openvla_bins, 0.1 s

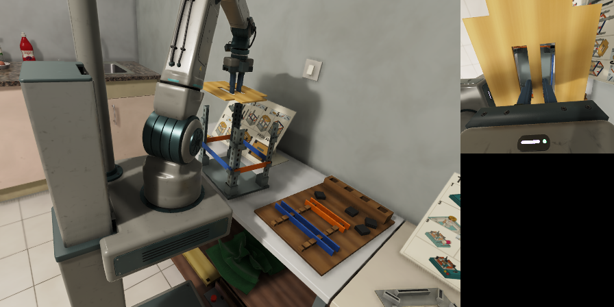R 20 -250 1003, -11 88 47, 81 -20 55, 21. Base. Camera 604, 11 -88 -47

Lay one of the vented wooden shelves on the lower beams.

134 142 117 127 129 129 0 128 128 128
